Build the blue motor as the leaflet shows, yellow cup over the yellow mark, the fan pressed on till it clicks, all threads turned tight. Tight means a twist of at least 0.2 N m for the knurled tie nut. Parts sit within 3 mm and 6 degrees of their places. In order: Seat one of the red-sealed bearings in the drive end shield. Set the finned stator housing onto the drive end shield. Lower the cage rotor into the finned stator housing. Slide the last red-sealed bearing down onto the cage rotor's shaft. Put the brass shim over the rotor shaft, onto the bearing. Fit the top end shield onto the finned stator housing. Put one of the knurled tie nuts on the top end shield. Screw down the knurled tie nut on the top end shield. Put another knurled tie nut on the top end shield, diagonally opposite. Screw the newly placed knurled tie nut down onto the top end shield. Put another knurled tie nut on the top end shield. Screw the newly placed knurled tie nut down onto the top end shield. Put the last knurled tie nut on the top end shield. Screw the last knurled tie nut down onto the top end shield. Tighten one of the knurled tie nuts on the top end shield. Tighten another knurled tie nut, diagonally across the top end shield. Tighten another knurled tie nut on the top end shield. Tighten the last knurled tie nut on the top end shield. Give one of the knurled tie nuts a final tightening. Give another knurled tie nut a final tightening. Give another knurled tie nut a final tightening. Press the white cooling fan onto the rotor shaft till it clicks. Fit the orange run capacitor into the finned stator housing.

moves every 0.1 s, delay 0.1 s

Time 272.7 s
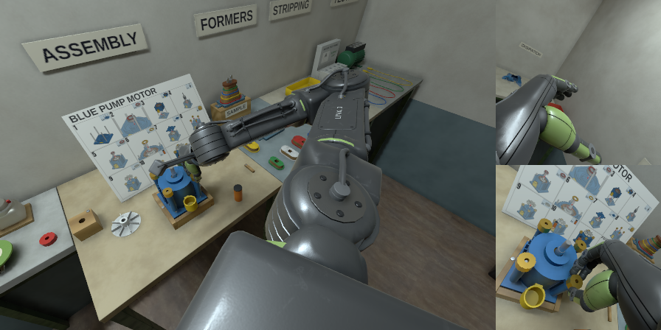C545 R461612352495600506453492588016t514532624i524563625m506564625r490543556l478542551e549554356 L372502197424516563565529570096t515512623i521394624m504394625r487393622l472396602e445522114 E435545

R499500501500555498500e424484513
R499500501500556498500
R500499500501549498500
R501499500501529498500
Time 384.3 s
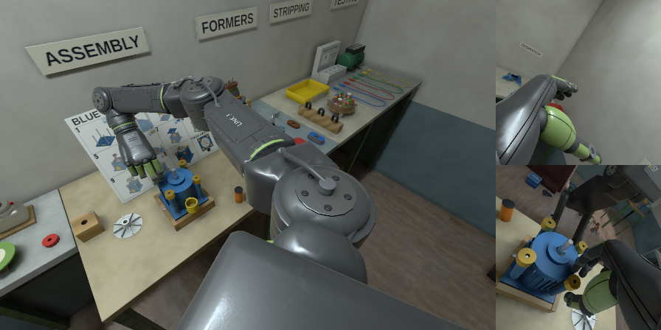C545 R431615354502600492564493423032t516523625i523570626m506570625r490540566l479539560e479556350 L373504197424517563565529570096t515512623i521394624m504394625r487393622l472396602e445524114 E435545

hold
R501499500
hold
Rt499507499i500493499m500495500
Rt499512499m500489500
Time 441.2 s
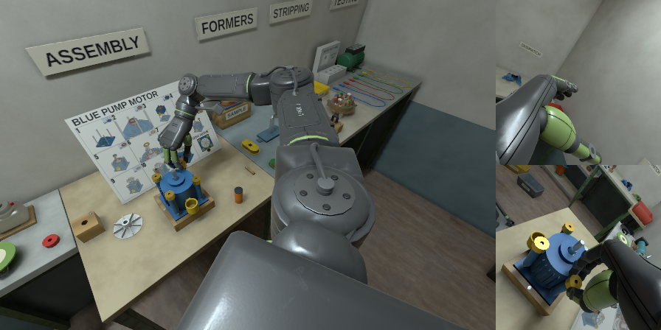C545 R447615368493600493448491415015t515531624i524561626m507562626r490541557l479540552e524555361 L372505197424517563565529570096t515512623i521394624m504394625r487393622l472396602e445524114 E435545

R502499498500518500500t504524491i497487495m499486493
R502499498500519500500t506526490i497487495m499484493r500501499l500501499
R502499498500519500500t508529488i497486495m499483492r500501499
R501499498500515500500t510532486i497484494m498480490
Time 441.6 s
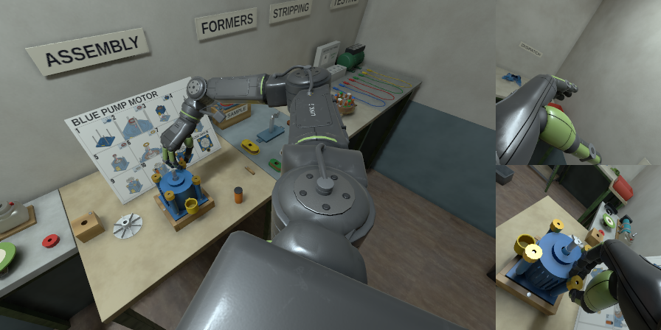C545 R447615368492600495428491432015t510531624i524559625m507563626r490542556l478541551e532554360 L372505197424517563565529570096t515512623i521394624m504394625r487393622l472396602e445524114 E435545

Rt513534485m498479489r500501499
hold
Rt514532486m503482491
Rt514532486i495484493m506485493
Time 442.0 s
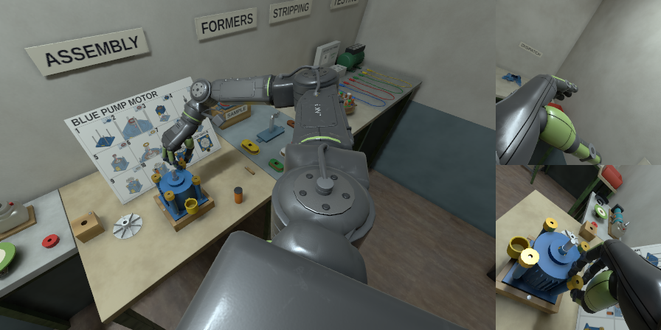C545 R447615368491600496422490439011t509532623i526559625m500559625r490543556l478541551e536554359 L372505197424517563565529570096t515512623i521394624m504394625r487393622l472396602e445524113 E435545

R501498497500505500500
R503499496500512500500t513530488m501485493
R504499494500517500500t512527489i495483493m499486493
R504499493500518499500t512524491i496485494m499488494
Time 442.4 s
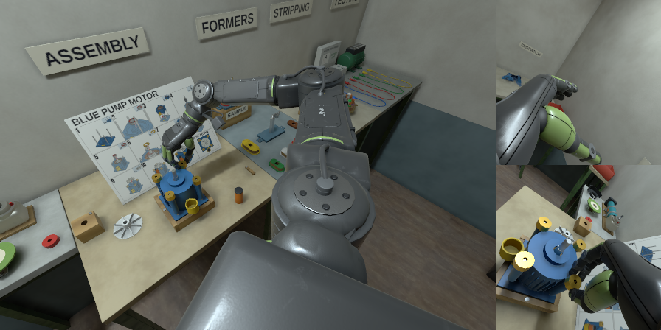C545 R448615368490599497415490449014t511531624i525561626m507560626r490543556l478541551e539554358 L373505197424517563565529570096t515512623i521394624m504394625r487393622l472396602e445524113 E435545

R503499494499514499500t514523492
R503499495499507500500t516522492
Rt516524491
R502499496t510529488i497484493m499483492
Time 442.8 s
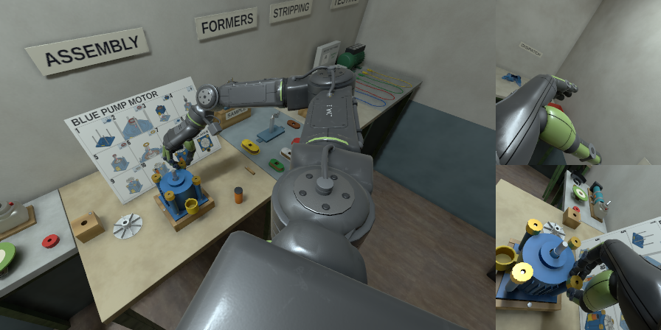C545 R448615368490599498408490463016t515531624i523561625m506562626r490543556l478541551e543553357 L373505197424517563565529570096t515512623i521394624m504394625r487393622l472396602e445524113 E435545

Rt510536483i497480491m499479489
Rt504516498i497482492m499483490
Rt505518497i497478490m499478488
hold
Ri496481491m501481489
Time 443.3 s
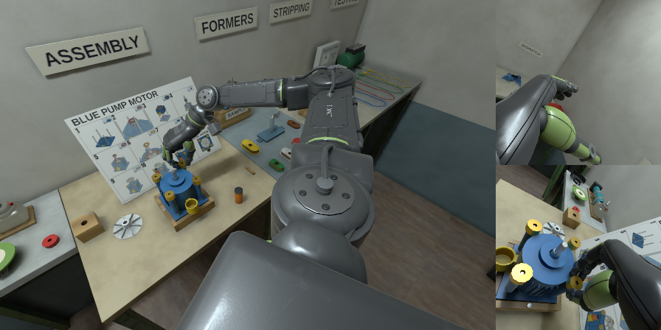C545 R448615367490599498408490463015t514529626i524558625m504560625r490543556l478541551e543553357 L373505197424517563565529570096t515512623i521394624m504394625r487393622l472396602e445524113 E435545

Rt507520496i495488494
Rt500517497m506481489
Rt495512498
hold
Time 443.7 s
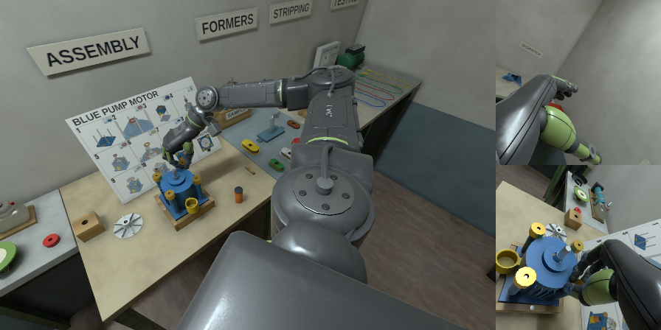C545 R448615367490600498408490463003t522535626i522550621m500558624r490543556l478541551e543554358 L373505197425517563565529570096t515512623i521394624m504394625r487393622l472396602e445524114 E435545

hold
hold
R503496502t497505499i499496498m503490496
R503493503t501500500i500501500m500499500
R503490503t500498500i500502500m500502500
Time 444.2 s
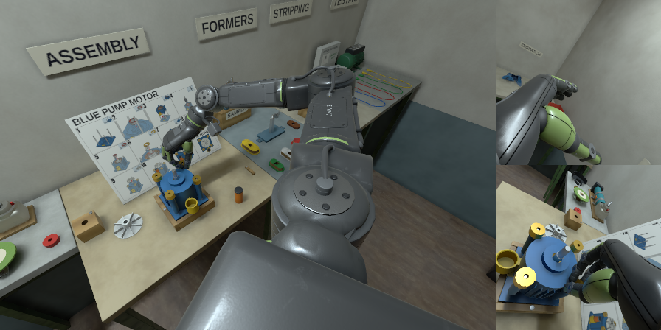C545 R448614367491600497408490463005t522535626i523550622m499559625r490543556l478541551e543553358 L372505197424517563565529570096t515512623i521394624m504394625r487393622l472396602e445524114 E435545

R503486503t500495500i500503500m499503499
R502488502t497486499i501512502m500510500r500499502l500499501
R500492500t495487499i501516503m502513501r500498506l501497503
R499495499t494492499m505507501r500499504l501498505
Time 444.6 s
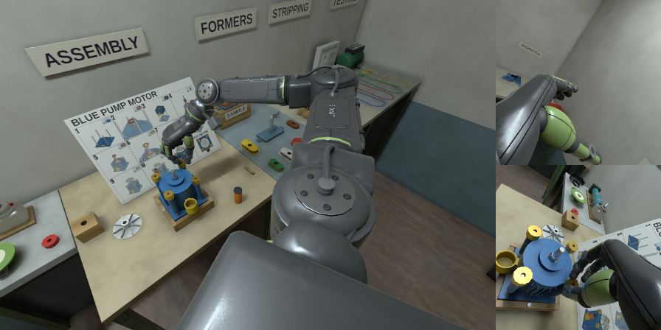C545 R448610368490599498408490463026t521524626i524562624m499568625r490541558l478540552e544553357 L372505197424516563565529570096t515512623i521394624m504394625r487393622l472396602e444524114 E435545

Rt495498498i500508501m506502500r500499503
Rt497501499i500503501r500499505
Rt498501499i500502501m503499500l500501503
Rr500500504l500500504
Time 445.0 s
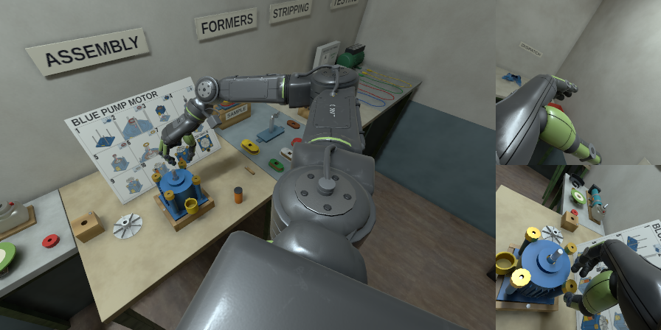C545 R448609367490599498408490463032t516522624i524569625m505571625r490540563l479539556e544553357 L372505197424517563565529570096t515512623i521394624m504394625r487393622l472396602e445524114 E435545

Rm501500500l500500503
Rr500500501
hold
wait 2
R501497500500495500500t500504500i500498500m500498500
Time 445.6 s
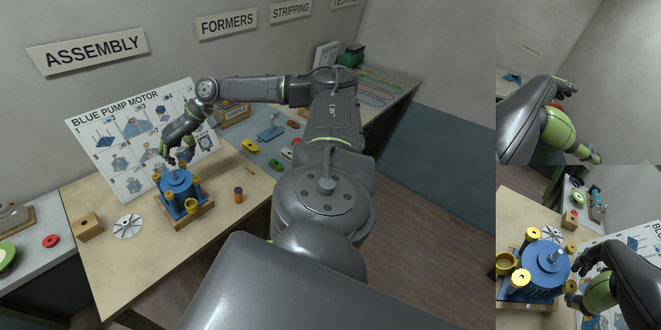C545 R448609367490599498408490463032t515523624i524570625m506570625r490540566l479539559e544553357 L372505197424517563565529570096t515512623i521394624m504394625r487393622l472396602e445524114 E435545

R500495501500487500500t501514497i499493498m500494498r500501498l500500499
R499494501501475500500t500507499i500496499m500497499r499500500l501500500
R499496502501465500500t500498500i500501500m500501500r500500501e466497509 Le501500500
R499500502500460500500l500500501
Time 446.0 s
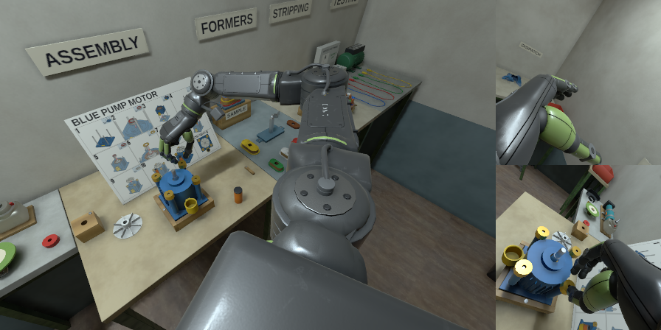C545 R448608368491600496421491440019t516532623i523565624m506566624r490540565l479539559e539553359 L372505197424516563565529570096t515512623i521394624m504394625r487393622l472396602e444524114 E435545

R498504502500462500500m500502501
R499511501500472499500
R500514500500484500500
R501512499500493500500
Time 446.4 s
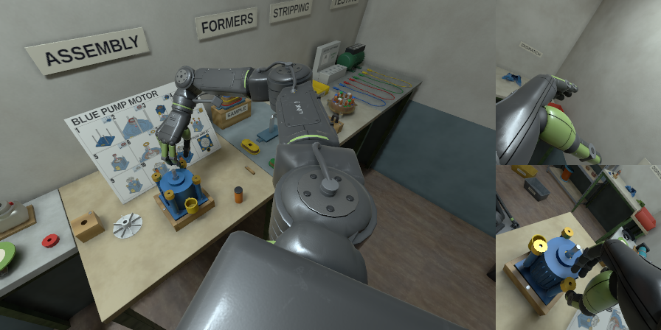C545 R447611369494600493458491410028t515525624i524568625m506569625r490540566l478539560e522553361 L372504197424517563565529570096t515512623i521394624m504394625r487393622l472396602e445524114 E435545

R502508499
hold
hold
R500499500
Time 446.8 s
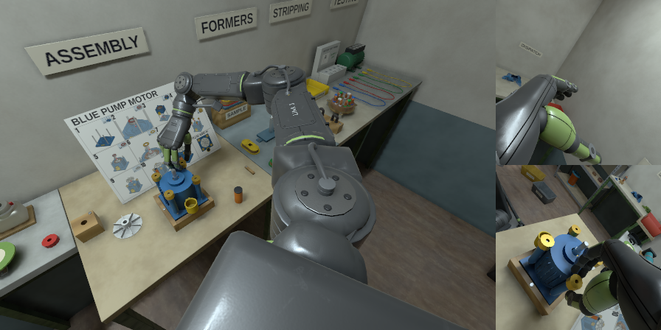C545 R447614369494600493461491408028t515525624i524568625m506569625r490540566l478539560e519554361 L373504197424516563565529570096t515512623i521394624m504394625r487393622l472396602e445524114 E435545

hold
Rt500504500i500496500m500495500
hold
Ri500496500m500495500
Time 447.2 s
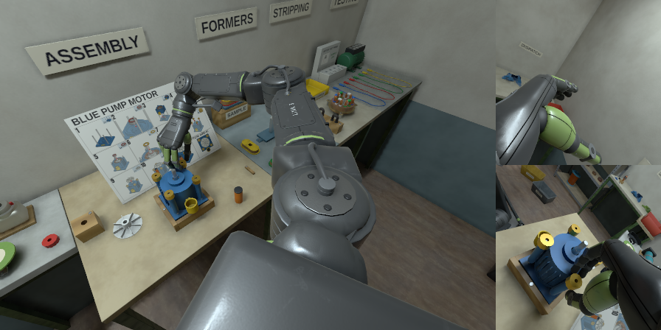C545 R447614369494600493461491408025t515527624i524567625m506567625r490540566l478539560e519554361 L372504197424517563565529570096t515512623i521394624m504394625r487393622l472396602e445524114 E435545

Rt500503500i500496500m500495500
Ri500501500m500501500
Rt500499500i500499500m500499500
Rt501511497i499494498m500494497r500500498l501500499
Rt502523492i498487496m499487495r500500497l501500497
Rt503531487i498483494m499484492
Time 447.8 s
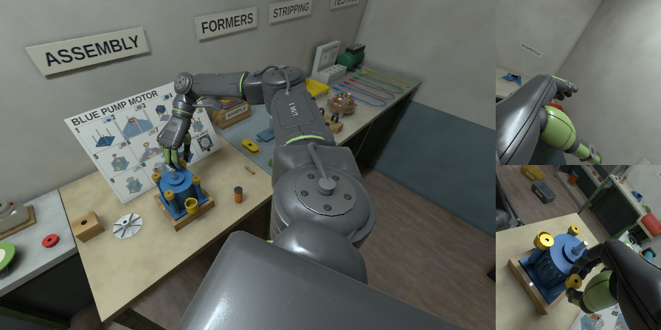C545 R447614369494600493461491408018t516530624i524564625m506564625r490540565l479539559e519554361 L372504197424517563565529570096t515512623i521394624m504394625r487393622l472396602e445524114 E435545

Rt502526490i498486495m499486494r500500497
Rt501520493i498488496m500489495r500500497l501500498
Rt501521492i498487496l501500498
Rt501520493i498488496m500489496r500500497l500500498
Rl500500498
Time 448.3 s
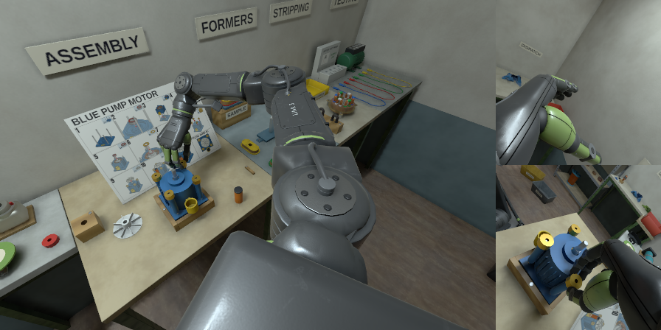C545 R447614369494600493461491408016t516531624i524563625m506563625r491540561l479539555e520554361 L372504197424517563565529570096t515512623i521394624m504394625r487393622l472396602e445524114 E435545

R501499499500502500500t501523491i498487496m499488495r500500497l500500498
R501499499500510500500t502527489i498485495m499486494l500501498
R501499498500518500500t501520493i498488497m500489496r499501498l500501498
R501499498500522500500
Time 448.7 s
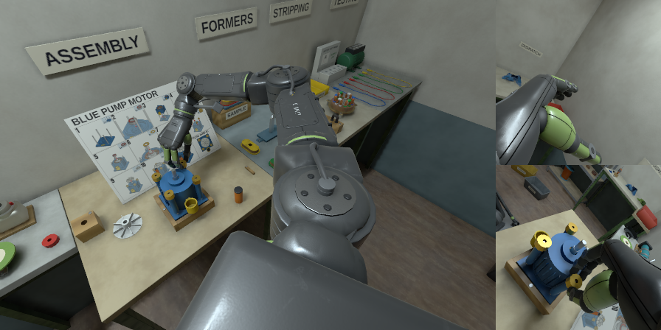C545 R447614369494600494452491413015t515532623i524563625m505562625r491540558l479540553e522554361 L372504197424517563565529570096t515512623i521394624m504394625r487393622l472396602e445524114 E435545

R501499498500522500500m500489495l500501499
R500499498500513501500t506524491i498489496m499487494r500501499l500501499
R500499499500505501500t508527489i497488495m499485493
Rt510530487i497487494m499483492r500501499l500501499
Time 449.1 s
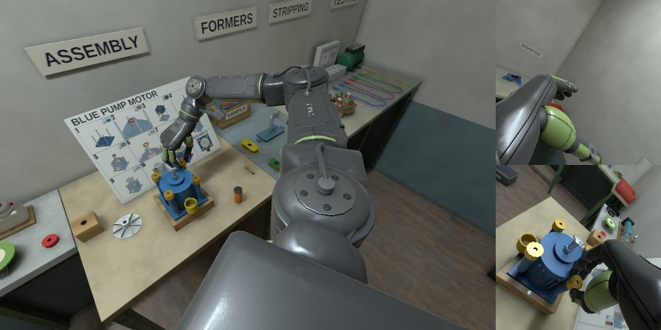C545 R447614369492600495432491427015t510532623i524561625m506563625r490541557l478541552e530554360 L372504197424516563565529570096t515512623i521394624m504394625r487393622l472396602e445524114 E435545

Rr500502499
R500499500500501500500t511535483i497484493m500481490
R500499499500505500500t512540479i497481492m500478489
R500499498500510500500t513540478i497480492m499478488
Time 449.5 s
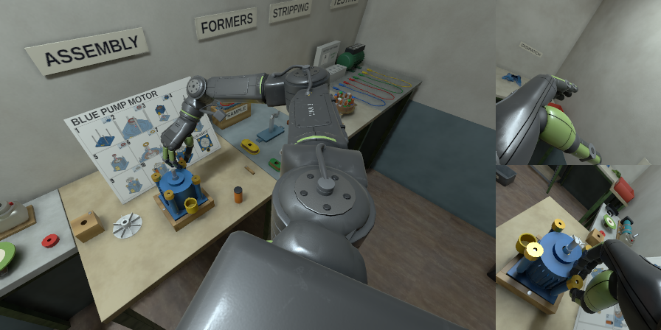C545 R447614369492600495431490429015t511532623i524561625m507563625r490543556l478542551e531554360 L372504197424517563565529570096t515512623i521394624m504394625r487393622l472396602e445524114 E435545

R501499497500512500500
R502499497500512500500m497477488
R502499496500513500500t515541477m495477487
R502499496500512500500
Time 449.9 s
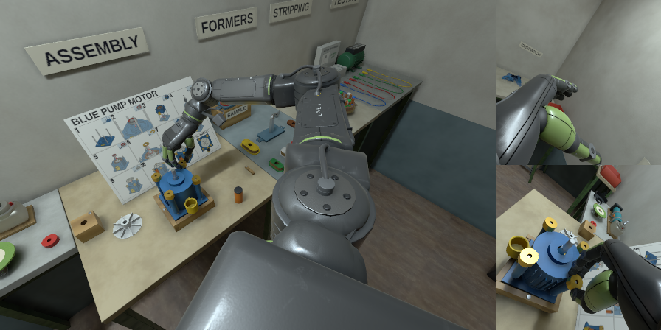C545 R448614368491600496419490442013t509533623i526559624m508563625r490543556l478542551e536554359 L372504197424517563565529570096t515512623i521394624m504394625r487393622l472396602e445524113 E435545

R501498497500507500500
Rt519540477i494482491m501478488
hold
R501498496500501500500
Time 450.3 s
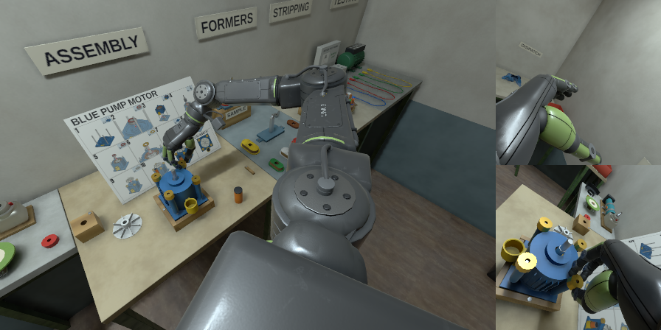C545 R448614368491600497415490448013t508533622i523561625m503562625r490543556l478542551e539554358 L372504197424517563565529570096t515512623i521394624m504394625r487393622l472396602e445524113 E435545

R500498497
Rt521540477i497479491m503479489
R500498497500501500500t521542474i497478490m503478488
R500498497500505500500t521544472i497477489
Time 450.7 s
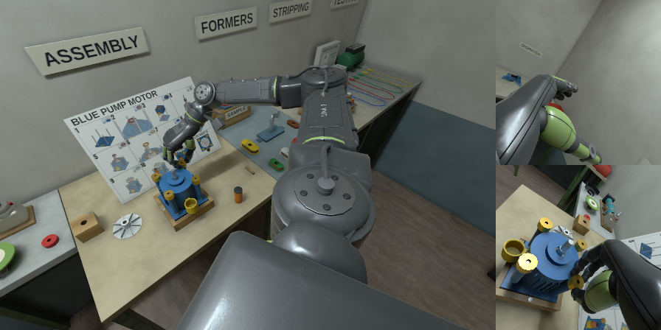C545 R448614368491600497414490449013t509533623i521562625m499560624r490543556l478542551e540554358 L372504197424517563565529570096t515512623i521394624m504394625r487393622l472396602e445524113 E435545

R500498497500510500500
R500498496500513500500i497475489
R501498491499512500500t515542473i488474486m503483491
R501498490499512500500i487472485m503486492
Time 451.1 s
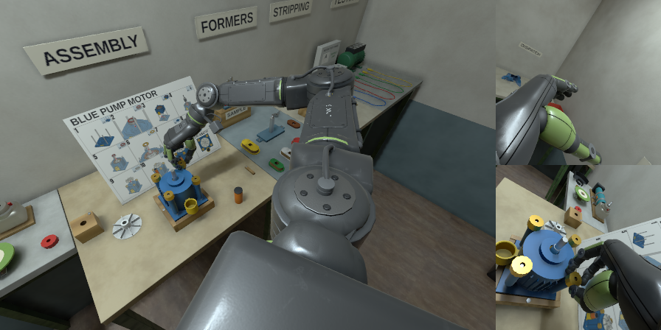C545 R448614368490599499408490462008t514536622i531561625m502556622r490543556l478542551e543553356 L372504197424517563565530570096t515512623i521394624m504394625r487393622l472396602e445524112 E435545

R500498489499511499500t508540476i490477490m502483490
R502499487499507498500
Ri494473488
R502499489
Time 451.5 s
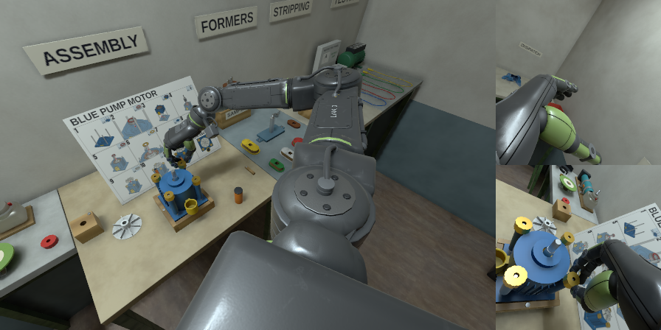C545 R448614368489599501404490476009t510536622i525565626m505556623r490543556l478542551e546553355 L372504196424517563565530570096t515512623i521394624m504394625r487393622l472396602e445525112 E435545

R502499489498498499500
Rt511539476i490478490
hold
Rt509531485i490484494m500487493
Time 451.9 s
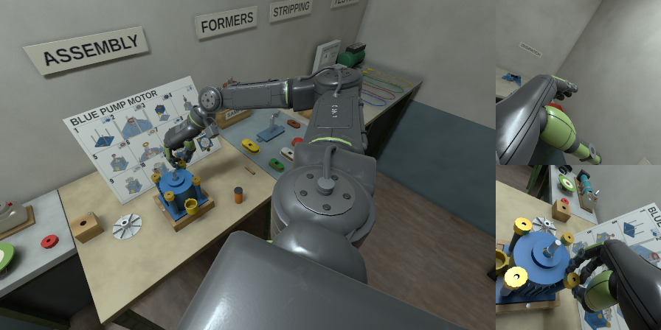C545 R448614368489599500404489476006t509537621i532561625m505556623r490543556l478542551e546553355 L373504196424517563565529570096t515512623i521394624m504394625r487393622l472396602e445525112 E435545

R502498490t504511497i496495499m500495498
R503497492t505491504i502502500m500503501
R504494494500499499500t503483506i504505500m500505501
R504492496t504481505i504507500m500506500
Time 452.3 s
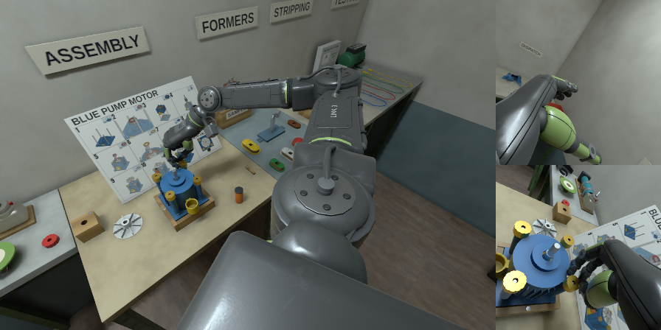C545 R448613368489599500404489475000t504547618i530560624m505557624r490543556l478542551e546553356 L373504196424517563565529570096t515512623i521394624m504394625r487393622l472396602e446524113 E435545

R504491497500500500500t510478504i499510500m500512500r500498504l500498504
R502491501t509484503i495507501m500512501r500499504l500499503
R500493502501501500500t505492502m501508502r500498507l501498506
R499496502t502499501i495501501m501502501l500500503
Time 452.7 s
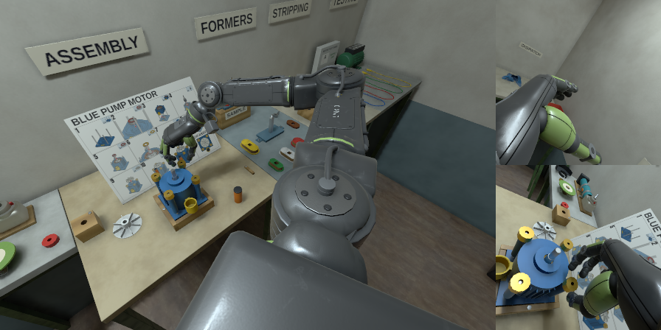C545 R448610368489599500404489476033t514522624i529570625m505571624r490542559l478541554e546553357 L372504197424516563565529570096t515512623i521394624m504394625r487393622l472396602e444524114 E435545

R499497501i496500500r500500504l500500503
Rm500499500r500500502l500500502
Rr500500502
hold
Rr500499502l500500501
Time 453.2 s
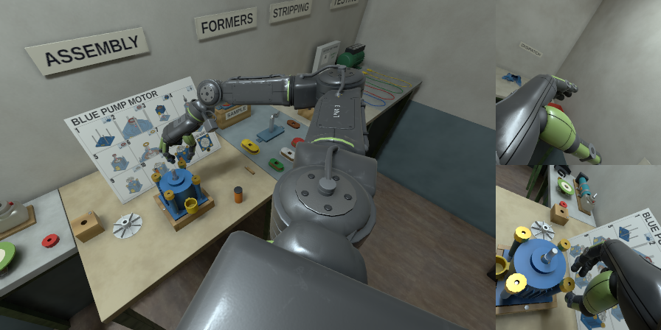C545 R448609369489599500403490476032t514523624i524570625m506570625r490541565l478540558e547553356 L372504197424517563565529570096t515512623i521394624m504394625r487393622l472396602e445524114 E435545

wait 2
Rl501499501
R501499499500499500500
R501497499500496500500t501510498i499495499m500495498r500501499l501499500
R500495500500491500500t501502500i500498500m500499500
R500494500500480499500t501513497i499493499m500494498r500501498l500500499
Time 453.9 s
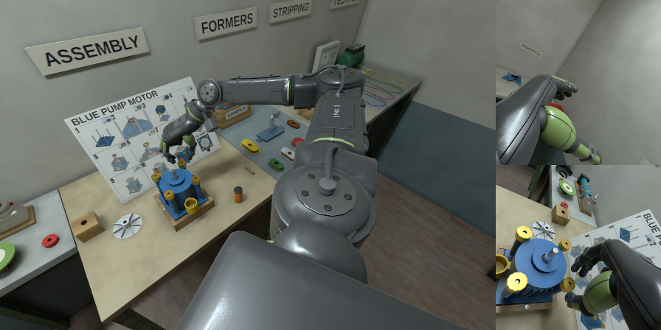C545 R448608369489599500405490472026t515527623i523568625m506568624r490540566l479539559e545553357 L372504197424516563565529570096t515512623i521394624m504394625r487393622l472396602e445524114 E435545

R500495500500470499500t500498501i500501501m500501501r499500500l500500501
R499497500500463499500t500496501r500500501l500500501e465497510 Le500500500
R498499500500460499500
R498502500500462500500
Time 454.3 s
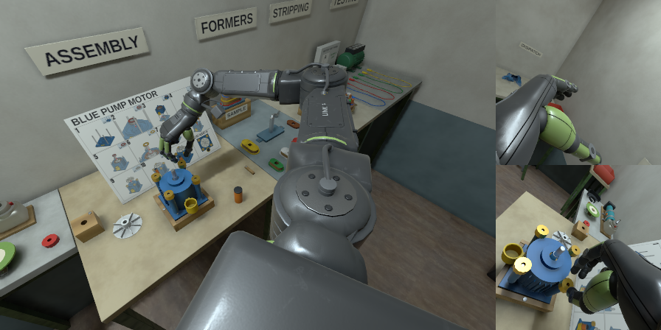C545 R448607369491600496427491432026t515527624i523568626m506568625r490540566l479539560e531552360 L372504197424517563565529570096t515512623i521394624m504394625r487393622l472396602e445524114 E435545

R500509499499469500500
R500512499499480499500
R501513499500490499500
R502510499
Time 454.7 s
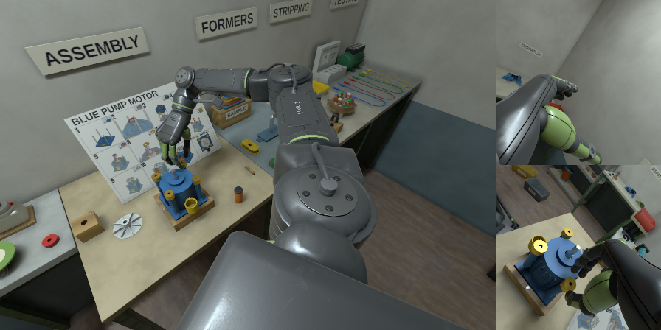C545 R447611369494600493458491410028t515525624i523568626m506568625r490541566l479539560e521554361 L372504197424517563565529570096t515512623i521394624m504394625r487393622l472396602e445524114 E435545

R501507499
hold
hold
hold
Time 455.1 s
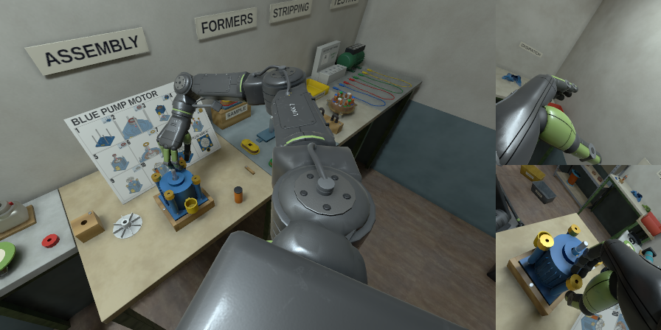C545 R447614369494600493460491409028t515525624i523568626m506568625r490541566l479539560e519555361 L372504197424517563565529570096t515512623i521394624m504394625r487393622l472396602e445524114 E435545

Rt500505500i500494499m500496500
hold
Ri500494500m500495500
Rt500504500i500501500m500495500
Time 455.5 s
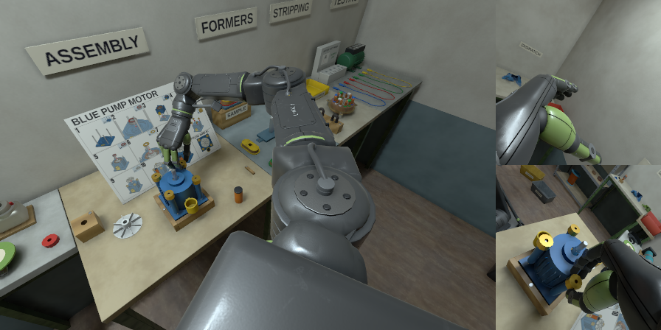C545 R447614369494600493460491409021t515528624i524564626m506564625r490541566l479539560e520555361 L372504197424517563565529570096t515512623i521394624m504394625r487393622l472396602e445524114 E435545

Rt500499500i500501500m500495500
Rt500506499i499496499m500498499r500500499l500500499
Rt502518494i499489497m500492496r500500497l500500498
Rt502521494i499489497l501500497
Rt502521493i499489497m499491496r500500497
Rt503522492i498489496m499490495r500500497l501501497
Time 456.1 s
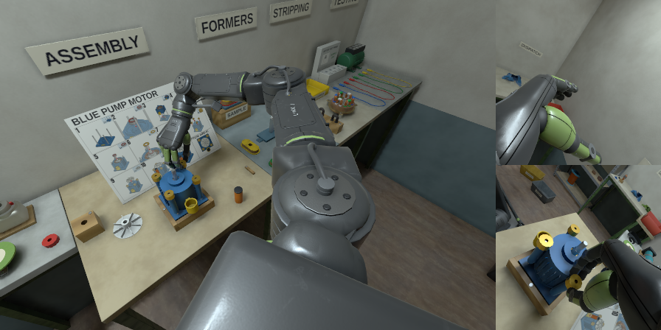C545 R447614369494600493460491409017t515531624i524563625m507563625r490541564l479539558e520555361 L372504197424517563565529570096t515512623i521394624m504394625r487393622l472396602e445524114 E435545

Ri498488496m499489495
Rt503523492i497487496m500488495r500500497l500500498
Rr499500497l500500498
hold
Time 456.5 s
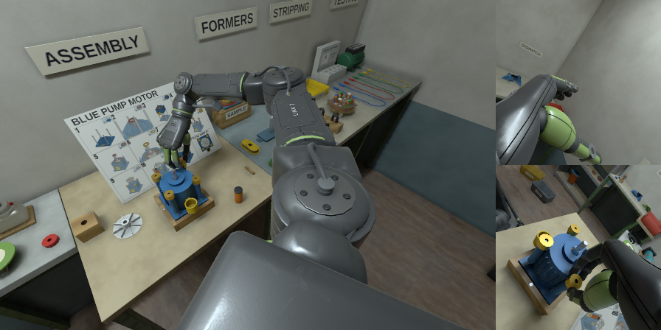C545 R447614369494600493460491409016t515531624i524563625m506563625r491541560l479539555e520555361 L372504197424517563565529570096t515512623i521394624m504394625r487393622l472396602e445524114 E435545

R501499499500505500500r500501497l500501498
R501499499500514500500
R501499499500521501500t505527489i498485494m499486494r500501498l500501498
R501499499500523501500t506530487i498483494m499485493
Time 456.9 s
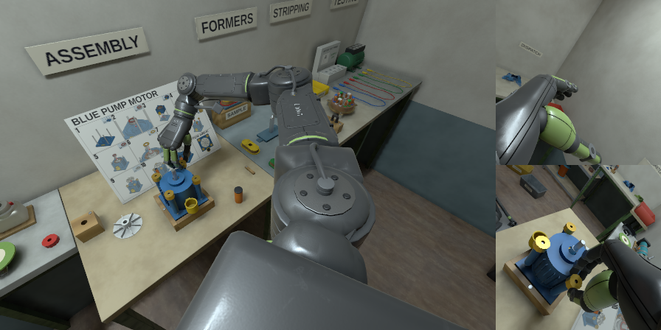C545 R447614369494600494448491415016t513531624i524563625m506563625r490541557l479540553e523555361 L372504197424517563565529570096t515512623i521394624m504394625r487393622l472396602e445524114 E435545

R501499498500518500500t508532486i497482494m499484493r499501499l500501499
R501498499500509500500l500501499
R500498499i496484494r500501499
Rr500501499
